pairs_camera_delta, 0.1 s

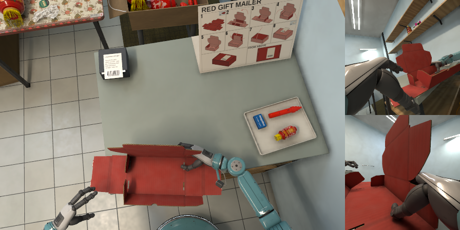R 29 180 1129, -79 33 52, -50 -83 -23, 49, tips 20 19 119, 21 83 125, 4 83 125. L -291 324 1031, 72 -19 67, -17 88 44, 96, tips 15 12 123, 21 -101 126, 4 -106 125. Base. Camera 1952, 0 -30 -95

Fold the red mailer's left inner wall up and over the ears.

R: position x=-1 y=+9 z=+18 rotation rx=+1.5 ry=+0.4 rz=-0.5 grip=+12 thumb thumb_x=-29 thumb_y=-14 thumb_z=-3 index index_x=+1 index_y=-3 index_z=+0 middle middle_x=+0 middle_y=+0 middle_z=+0 | L: position x=-11 y=+8 z=+5 rotation rx=-1.5 ry=+3.1 rz=-8.3 thumb thumb_x=+0 thumb_y=+0 thumb_z=+0 index index_x=+0 index_y=-5 index_z=-2 middle middle_x=+0 middle_y=+0 middle_z=+0 | base forward=+0 left=+0 turn_left=+0.0
